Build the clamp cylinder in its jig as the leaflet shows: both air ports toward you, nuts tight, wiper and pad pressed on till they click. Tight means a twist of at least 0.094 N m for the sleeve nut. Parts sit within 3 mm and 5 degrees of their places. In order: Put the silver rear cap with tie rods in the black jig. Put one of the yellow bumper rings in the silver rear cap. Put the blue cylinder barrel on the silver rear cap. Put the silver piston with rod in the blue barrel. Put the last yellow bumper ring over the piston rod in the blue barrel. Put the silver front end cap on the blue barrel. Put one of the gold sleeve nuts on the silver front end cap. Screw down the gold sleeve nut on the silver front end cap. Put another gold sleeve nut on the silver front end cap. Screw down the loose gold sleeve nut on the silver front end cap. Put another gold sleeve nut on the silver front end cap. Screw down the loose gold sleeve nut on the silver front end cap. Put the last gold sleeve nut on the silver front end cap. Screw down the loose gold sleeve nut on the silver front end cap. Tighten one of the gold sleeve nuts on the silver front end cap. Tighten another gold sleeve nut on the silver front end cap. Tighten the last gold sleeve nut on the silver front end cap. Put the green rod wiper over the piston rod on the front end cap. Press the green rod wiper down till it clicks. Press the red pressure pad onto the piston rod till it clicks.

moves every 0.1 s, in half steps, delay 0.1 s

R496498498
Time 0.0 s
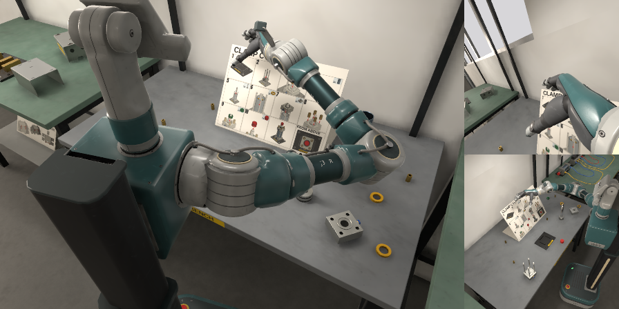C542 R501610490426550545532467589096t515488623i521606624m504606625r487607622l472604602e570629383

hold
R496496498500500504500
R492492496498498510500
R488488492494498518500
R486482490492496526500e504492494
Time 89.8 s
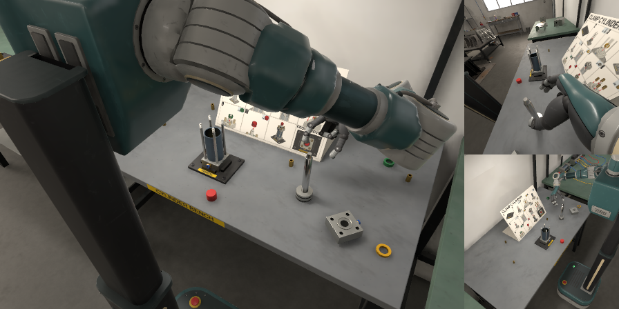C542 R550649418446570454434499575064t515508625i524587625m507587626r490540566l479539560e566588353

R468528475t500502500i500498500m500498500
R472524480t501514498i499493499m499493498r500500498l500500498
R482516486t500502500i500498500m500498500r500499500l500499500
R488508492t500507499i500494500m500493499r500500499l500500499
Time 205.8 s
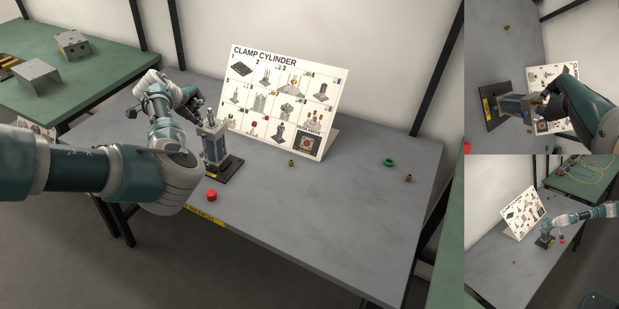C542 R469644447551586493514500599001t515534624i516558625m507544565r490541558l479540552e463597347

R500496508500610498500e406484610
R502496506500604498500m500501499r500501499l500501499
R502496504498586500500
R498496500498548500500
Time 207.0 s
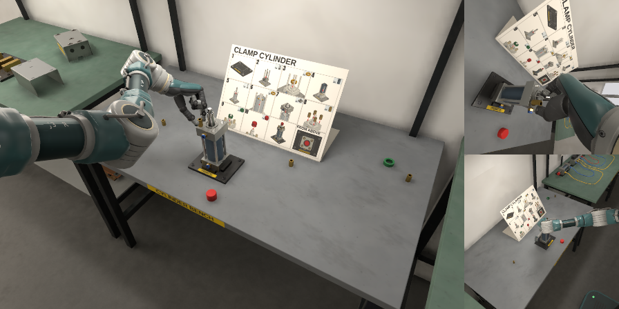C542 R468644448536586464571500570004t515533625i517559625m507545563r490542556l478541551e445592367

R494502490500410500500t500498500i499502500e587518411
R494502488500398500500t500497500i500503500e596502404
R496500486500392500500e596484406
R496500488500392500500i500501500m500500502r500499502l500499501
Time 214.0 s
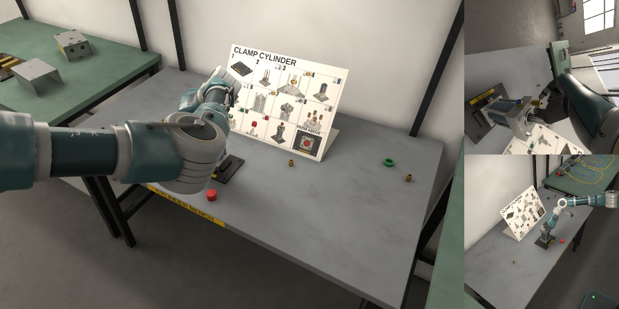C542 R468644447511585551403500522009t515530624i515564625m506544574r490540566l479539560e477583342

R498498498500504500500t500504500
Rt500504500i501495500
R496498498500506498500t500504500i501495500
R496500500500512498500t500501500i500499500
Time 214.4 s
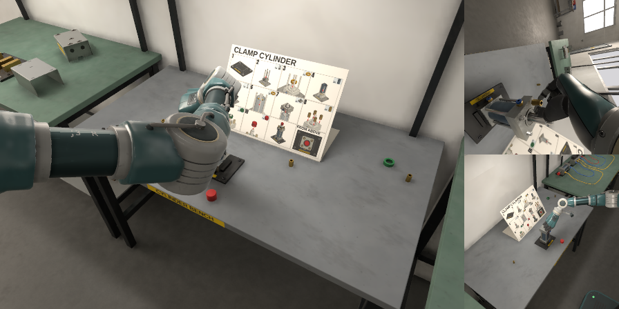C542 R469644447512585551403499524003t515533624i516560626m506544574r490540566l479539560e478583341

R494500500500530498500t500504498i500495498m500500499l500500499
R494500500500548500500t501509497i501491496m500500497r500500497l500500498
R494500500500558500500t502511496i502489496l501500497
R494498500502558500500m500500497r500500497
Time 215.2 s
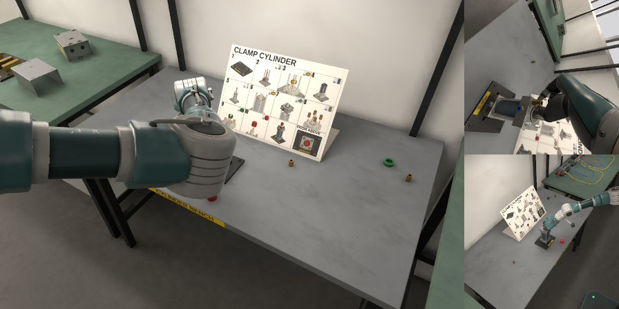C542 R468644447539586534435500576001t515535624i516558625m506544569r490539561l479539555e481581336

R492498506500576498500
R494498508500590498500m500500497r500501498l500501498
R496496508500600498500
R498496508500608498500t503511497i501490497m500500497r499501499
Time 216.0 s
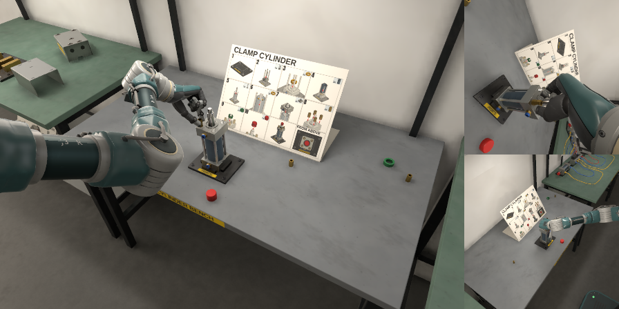C542 R469644448544586476548500588002t515534624i516557625m506545563r490541557l479540552e454596356

R498496500498552498500i501492497r499502499l500501499
hold
R496496498500504498500
hold
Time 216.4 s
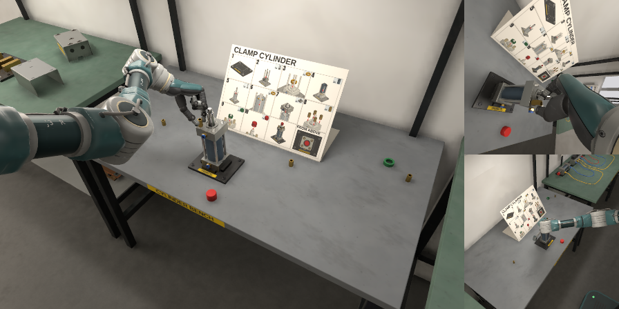C542 R469645448531586460578500562002t515534624i516557625m506545563r490543556l478542551e442592369

hold
R496498500498500500500
hold
R496498498500496500500t501508498i501494498
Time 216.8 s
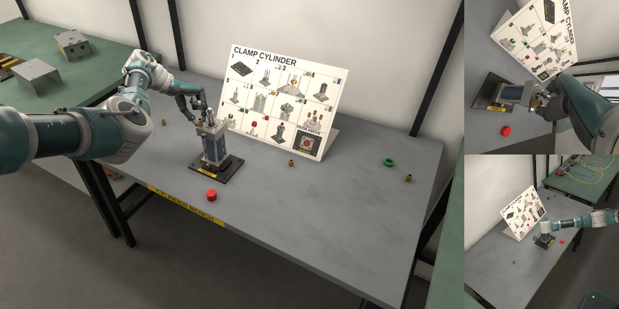C542 R469645448532586460579500562002t515534624i516557625m506545563r489543556l478542550e442591369

R496498498500484500500t500502500i500499500
R494498498500466500500t500499500i500501500e539514467
R494498496500442500500t500499500i500501500
R494500492500422500500t501498500i500502500
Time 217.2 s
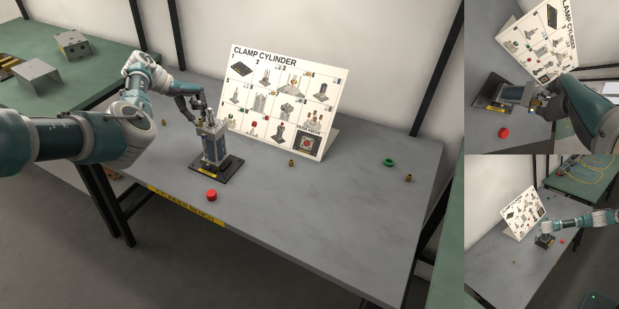C542 R468644448536586463571500570004t515533625i516558625m506545563r489543556l478542550e445593366

R494502488500406500500t500498500i499503500
R496500488500396500500t500497500
R498500488500392500500e594478408
R498500488500394500500t500500499i500502500m500499504r500498504l500499503e587458423
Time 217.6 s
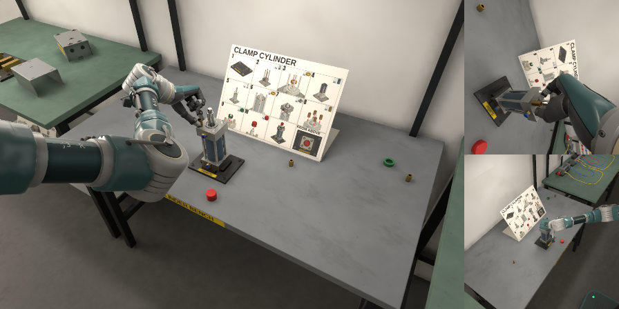C542 R468644448551585491518500598008t515530625i515561625m506545563r489543556l478542550e462597348

R498500490500406502500r500499503
R498500494500418502500t500501500m500499508r500498507l501498506
R502498496500428502500i500501500m500500505r500500504l501499503
R504498496500438502500m500501504r500500504l501498503
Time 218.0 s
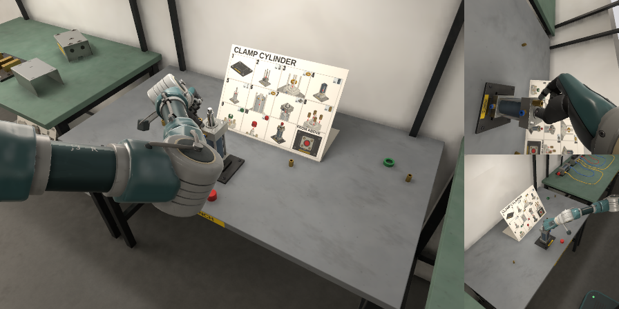C542 R468644447545585527448500585009t515530624i515563625m507544569r490541561l478540555e479585336

R504498496500446502500m500500502r500500502l501499503
R504498496500450502500m500500502r500500502
R504496496500448500500m500500502r500500502
R504496498500444500500l500500501
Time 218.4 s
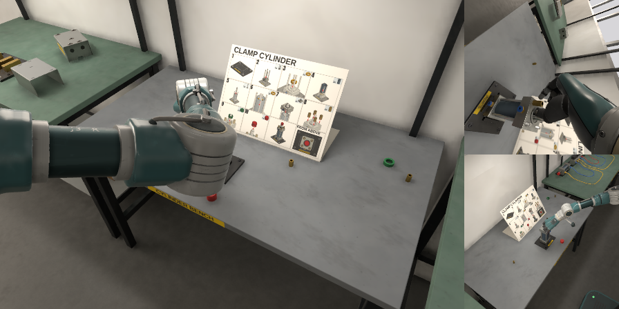C542 R468644447532585542420500560009t515530625i515564625m507544572r490541565l479539559e482578337

R500498498500438502500m500500502r500499501e470538524
R498498498500442502500
R496500498502462502500
hold
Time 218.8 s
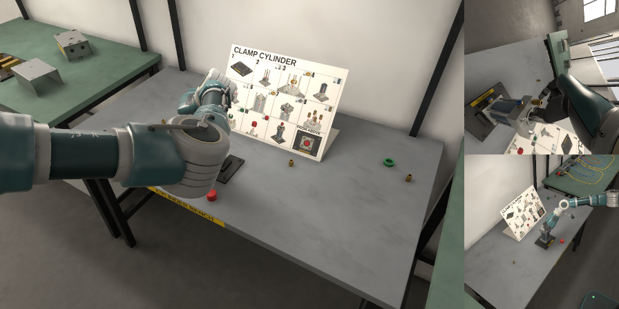C542 R469644447515585550404500529009t515530625i515564625m507544574r490540566l479539559e478583340

hold
hold
hold
R498498500500502498500t500502500i500499500
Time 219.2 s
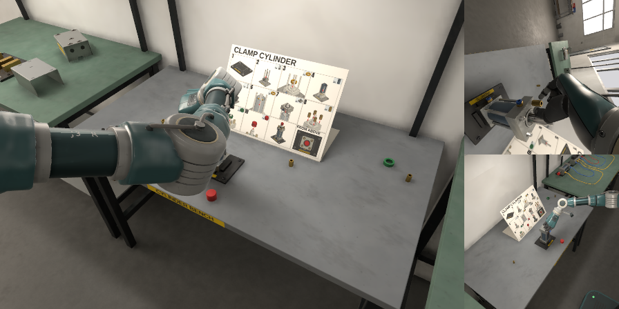C542 R468644447511585552402499522009t515530625i515564625m507544574r490540566l479539559e477583341

R498498500500506498500t500505500i500495500
R498498498500512498500t500505500
R496498498500520500500t500505500i501495500
R494500500498534500500t500505500i501494500
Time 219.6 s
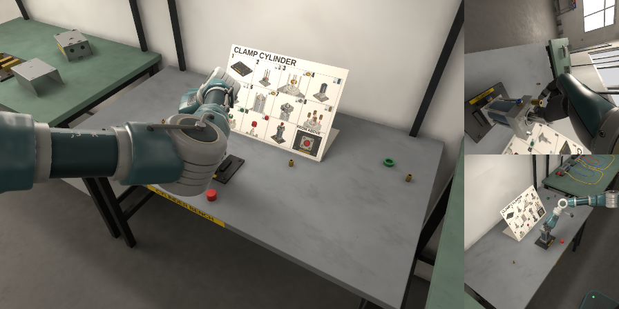C542 R469644447515585551404500528003t515534625i515560626m507544574r490540566l479539559e478583340

R492500500498548500500t500503499i500497499
R492498500500556500500t501507497i501493497m500500498r500500499l500501499
R492500502502558500500t502511496i502489496m500500497r500500497l501500497e510490488
R492498502502556500500t502512496i502488496m500500497l501501497e498510492
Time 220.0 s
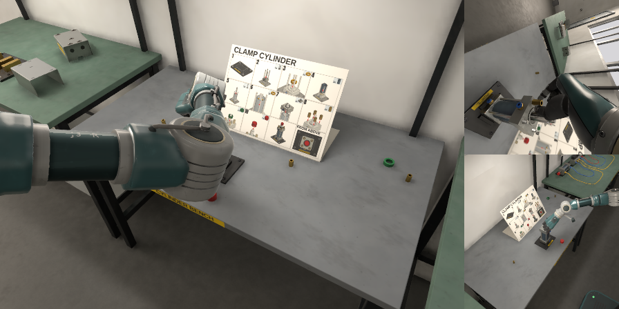C542 R469644447530585543418500557001t514535624i516559626m507544573r490540565l478539559e481580336

R490498502500554500500m500500497r500500497e486528496
R490498504500558500500m500500497r500500497l501501498
R490498506500568500500m500500497l500500498
R492496506500582500500t503512496m500500497r500500497l500500498
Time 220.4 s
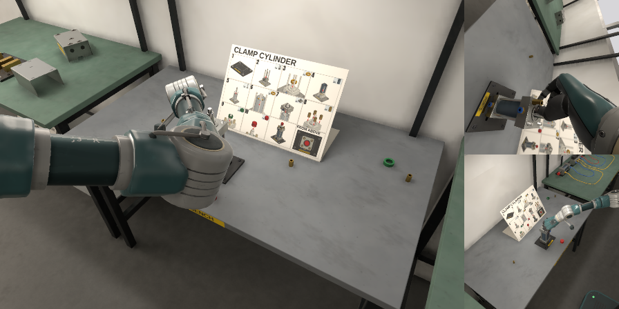C542 R468644447543586528446500584001t514535624i516558625m507544569r490540561l479540555e477588336

R494496508500594498500
R496496510500604498500m500500497r500501497l500501498
R496496510500608498500e411526589
R498496508500612498500m500500497r500501498l500501498e410498605
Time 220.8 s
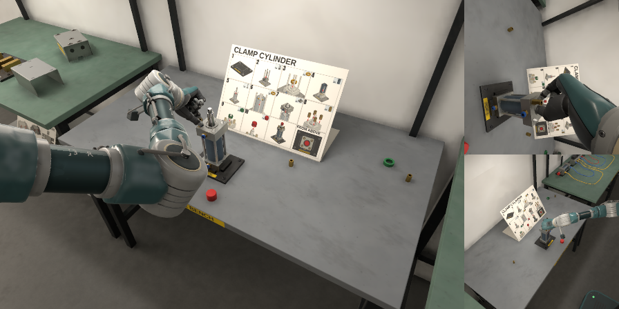C542 R469644447551586496508500600001t515535624i516558625m507544566r490541558l478540553e462597348

R502496508500608498500e406478610
R502496508500602498500e400462612
R500496504498578500500i501491497m500501499r500501499l500501499
R496496500498542500500
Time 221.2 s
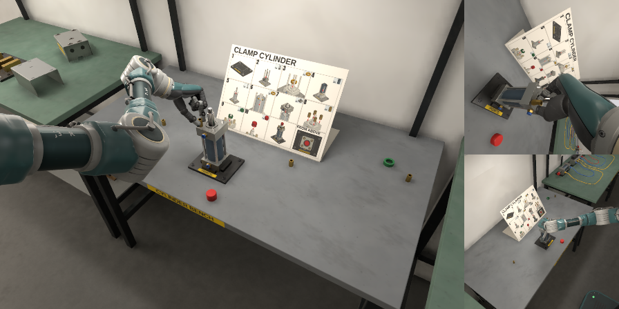C542 R469645448538586467566500575002t515534624i516557625m507544564r490541557l478541552e448594363

hold
hold
hold
R496498498498486500500t502510497i501493497r500501500
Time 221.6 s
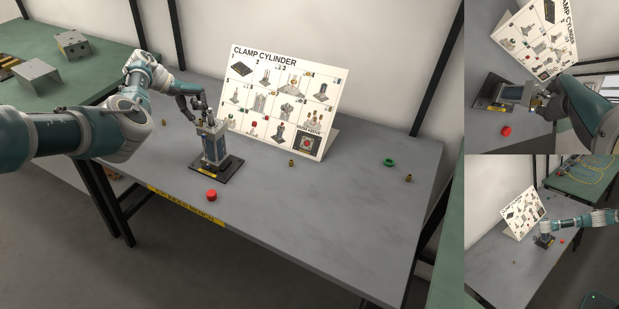C542 R469645448531586460579500562002t515534624i516558625m507545563r490542556l478542551e442591369

R494498498500470500500t500503499i500498499
R494498496500446500500t500499500i500501500r500499500
R494498494500426500500t500499500i500501500r500499500
R494500490500408500500t500499500i500502500e587518409
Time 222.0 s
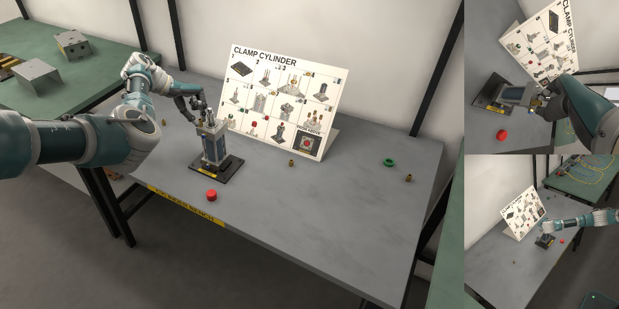C542 R468644448541586469560500580005t515532625i516559625m507545563r490542556l478542551e452596359

R494502488500396500500t500499500i500503500e596500404
R496502486498392500500t499498499i499504500e596482406
R498502486498392500500t499498499e585466419
R498500490500404502500m500500502r500499502l500499501e573454439
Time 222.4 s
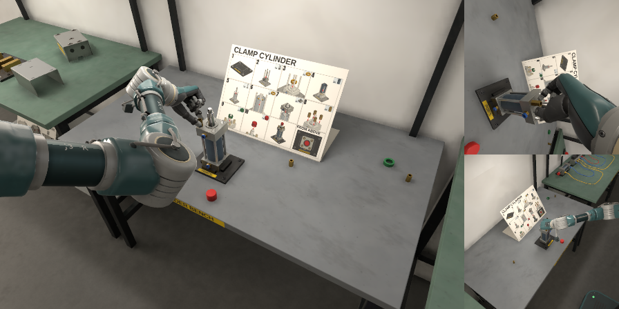C542 R468644447552585503494500600009t515530624i515562625m507545563r490542556l478542551e470594341

R500500492500416502500t500500501m500498506r500497503l501497503
R500500494500424502500t500501500m500499504r500499506l500499504
R502500494500434502500t500501500m499498505r500500504l500499503
R504498494500444502500m499498504r500500503l500501504
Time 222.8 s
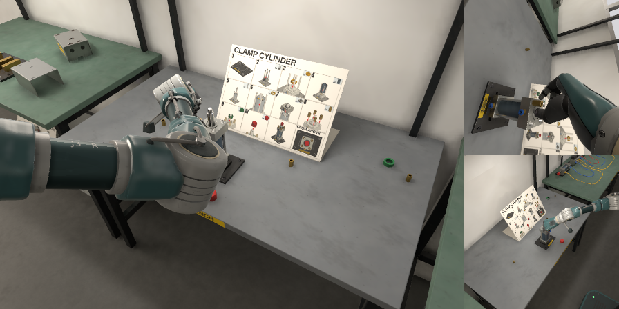C542 R468644447544585529445501583009t515529625i515564625m507544568r490540560l478540554e479585336

R504498496500450502500m500499504r500500502l501499504
R504496498500450502500r500500502l501499504
R502498498500446500500m500501502r500500502
R500498496500438500500r500500502e472536520
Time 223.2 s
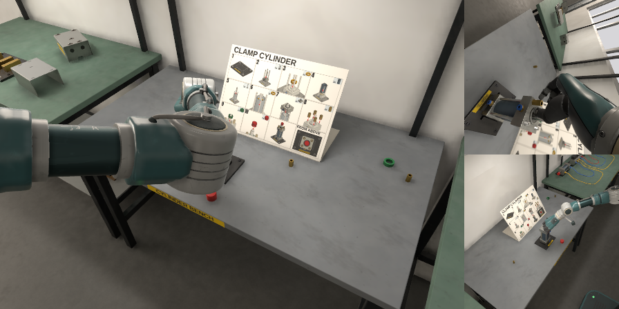C542 R469644447530585543418500558008t515530624i515564625m507542572r490540564l479539558e482578337

R500498496500438500500m500501502
R498498498500458502500
hold
hold
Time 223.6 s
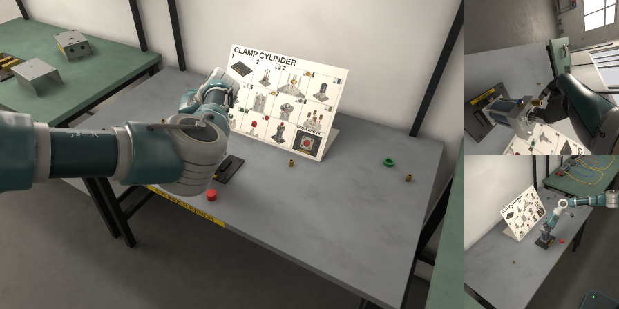C542 R468644447511585551403499522008t515530624i515564625m507543574r490540565l479539560e477583342

hold
hold
hold
R498500498500502500500t500504500i500496500
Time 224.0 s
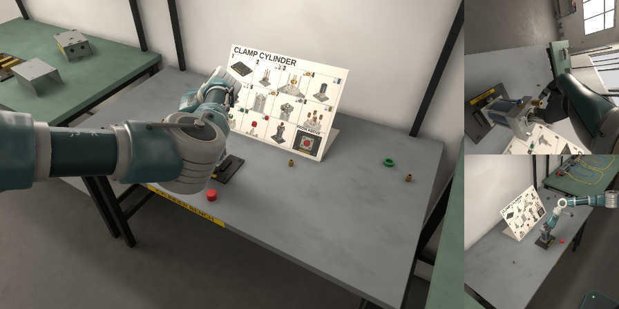C542 R468644447511585551403500522008t515530624i515564625m507543574r490540565l479539560e477583342

R498500498502506500500
R496498498500512498500t500504500i501496500
R496498500500520498500t500504500i501495500
R494498500500534500500t500504500
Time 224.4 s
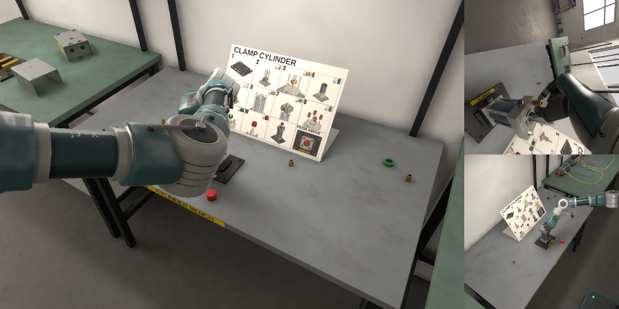C542 R469644447516585550405500530003t515534624i516560626m507543574r490540565l479539560e478583340

R494500500500548500500t500503499i500497499
R494500500500556500500t501507497i501493497m500500498r500501498l500500498
R492498502500558500500t502510496i502489495m500500497r500500497l501500497e510492490
R490498502500556500500i502489496m500500497e498510492
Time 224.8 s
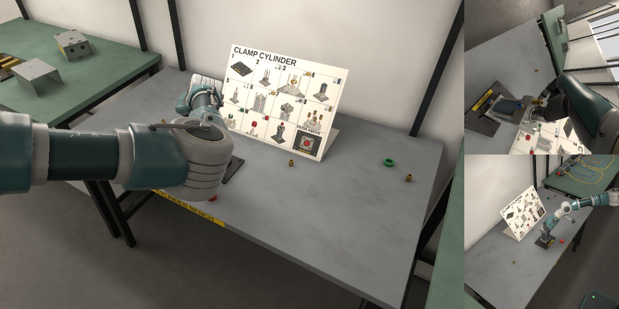C542 R469644447530585543418500557001t515535624i516559625m507544573r490540564l479539558e481581337

R490498502502556500500t502510497i502489496m500500497r500500497l501501497
R490498502502558500500i501490497m500500497r500500497
R492498504500568500500m500500497l500500498
R492496506500580500500m500500497r499500497l500500498
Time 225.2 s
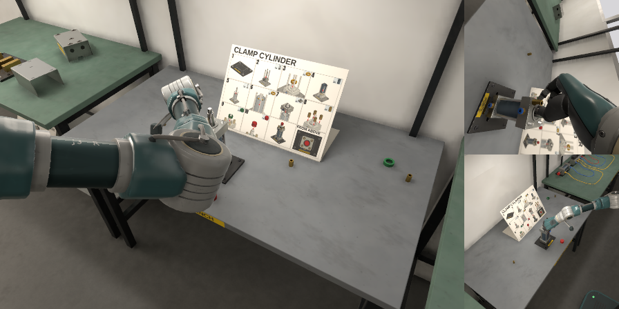C542 R468644447544585529446499584001t515535624i516558625m507544569r491540561l479540555e479585335

R494496508500592498500
R496496510500604498500m500500497r500501498l500501498
R498496510500610500500e411524591
R500496508500612500500m500500497r500501498l500501498e412496607
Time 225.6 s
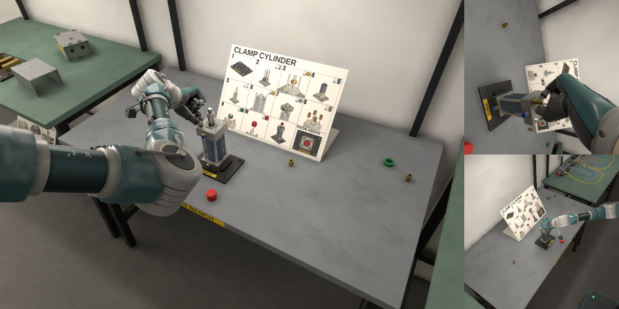C542 R469644447551586496508499600001t515534624i516558625m507544566r490540558l479540553e466597343

R502496508498610498500e406476612
R502496506498604498500e400462614
R500496504498578498500m500501499r499502499l500501499
R498496500498540498500
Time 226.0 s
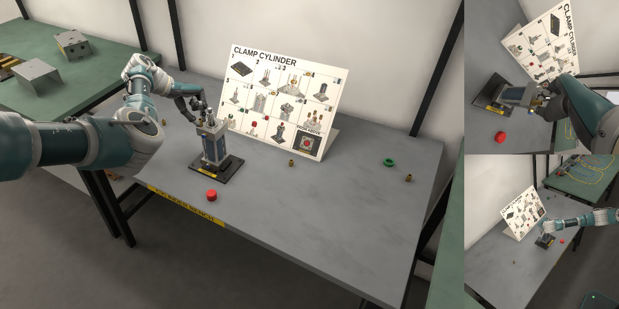C542 R469645448533586462575500566002t515534624i516557625m507544563r490542556l478541551e444592367

hold
R496498496500502500500
hold
hold
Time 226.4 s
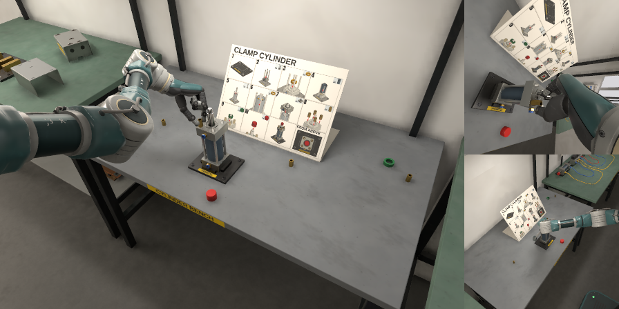C542 R469645448532586460579500562002t515534624i516557625m507545563r490543556l478542551e442591369

R496498498498488500500t501509497i501494498
R494498496498470500500t500503499i500498499e534510473
R494498494500446500500t500499500i500501500
R494498492500426500500t500499500i500501500
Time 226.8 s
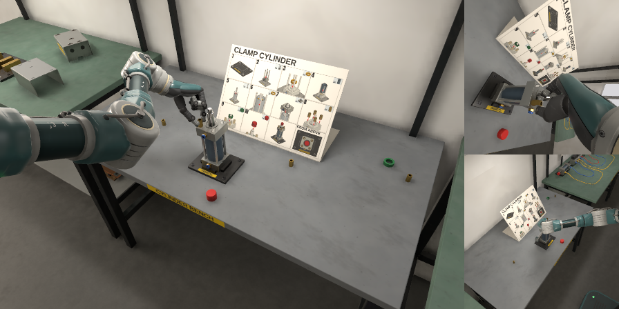C542 R469645448537586464570500572003t515533624i516558625m507545563r490543556l478542551e446592366

R494500490500408500500t500498500i500502500
R494502488500396500500t500498500i500502500
R496502488498392502500t500498500i500502500e594482408
R496500488498394502500t500499500e587460421
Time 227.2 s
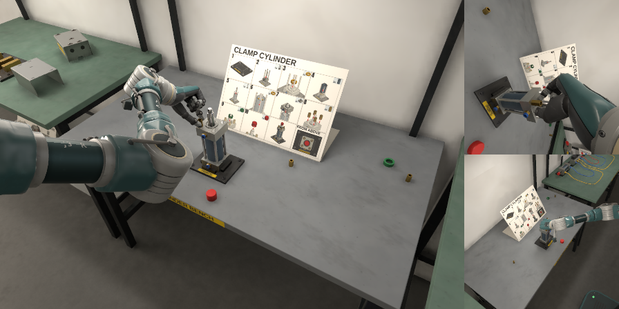C542 R468644447552585499503500600008t515530624i516561625m507545563r490543556l478542551e467595345

R498500492500404502500e573448443
R498500492500416502500m500500501r500500501l500500501
R500500494500424502500i500502500m500499505r500499504l500498504
R502498496500436502500m500499504l500499503
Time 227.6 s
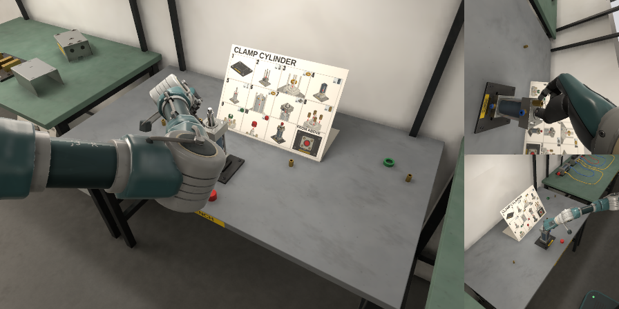C542 R468644447546585526450501587008t515530624i516561625m507545563r490543556l478542551e477587337

R504498496502446502500i499502500m499499507r500498506l501499504
R504498496500452502500m499500504r500500504
R504498498500454500500m499501504r500500504l501498504
R502496500500448500500m500500502r500500502e486522508
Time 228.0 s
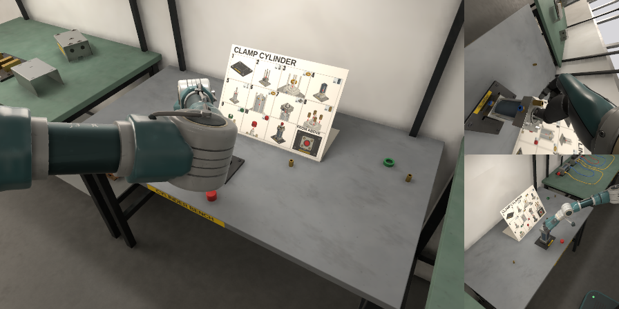C542 R468644447533585541422500562009t515530624i515564625m506543570r490541563l478540556e483577337

R500498498500438500500m500500502r500500502l500499503e470548516
R500498496500436502500m500500502r500500502
R498498498502454502500m500500502
R498498500r500499501
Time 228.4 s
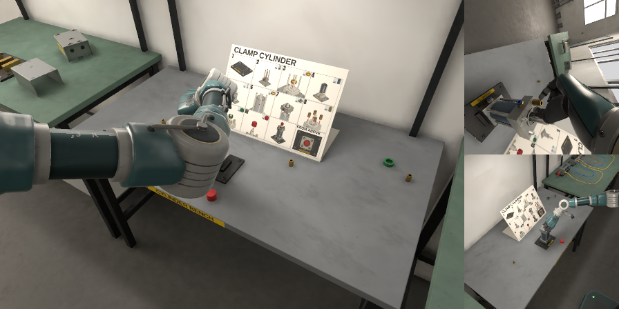C542 R469644447514585551404500527009t515530624i515564625m506543573r490541565l478539559e479582340

Rm500500501
hold
hold
hold
R496498500500502500500t500502500i500499500
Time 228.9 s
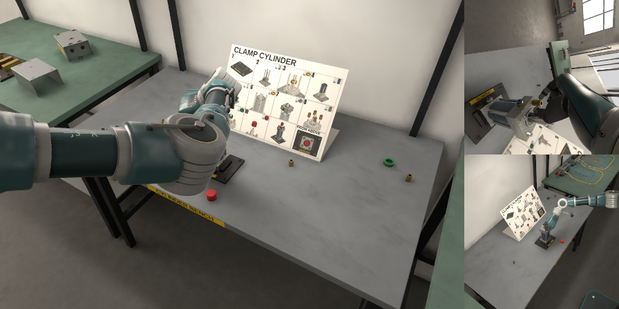C542 R469644447511585552403499522009t515530624i515564625m506543574r490540566l478539560e477583341

R496498500500506500500t500505500i501496500
R496500498498512498500
R496500498498518498500t499505500i500496500
R494498500500534500500t500499500i500496500
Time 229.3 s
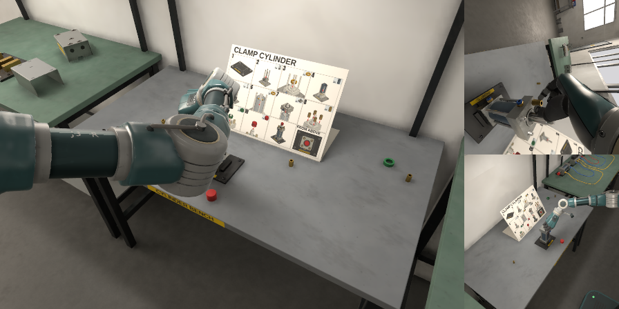C542 R469644447516585550405500530003t515534625i516560625m506543574r490540566l478539560e478583340

R492498500500548500500i500496500
R492498500500556500500t500504499i500498499e514492478
R492498502500558500500t501510498i501494498m500500498r500500498l501501498e504504484
R492498502502558500500t501513496i502490496m500500497r500500497e492522490
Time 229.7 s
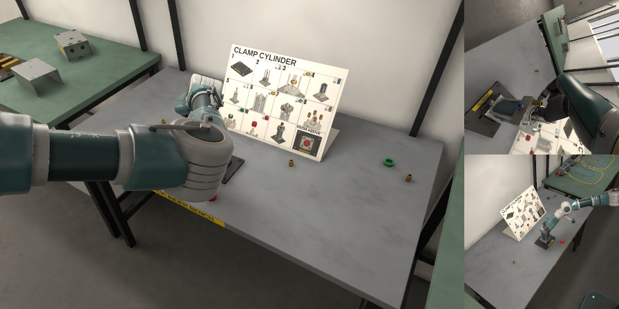C542 R468644447530585543418500557003t515534625i516560626m506543574r490540566l478539560e481581337

R492498504502556500500i502489496m500500497r500500497l501501497
R492498504500560500500t501512496i502488496m500500497r500500497
R492498506500570500500m500500497r500500497l501500498
R492496508500582498500i501489497m500500497r500500497l500500498
